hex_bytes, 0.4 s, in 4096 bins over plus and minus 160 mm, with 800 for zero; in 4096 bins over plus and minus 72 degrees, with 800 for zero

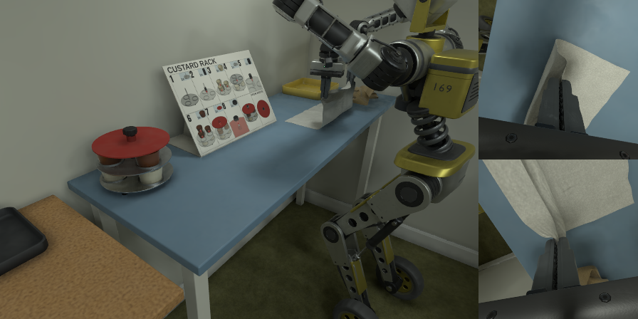R 468 334 1344, 0 100 0, -66 0 75, 2. L 313 334 1153, 1 100 0, -89 0 46, 2. Base. Camera 463, 0 46 89, 100 0 0

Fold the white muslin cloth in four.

84A9358C57FA80290AFFF7C79678BE8008076F0FFF800800800
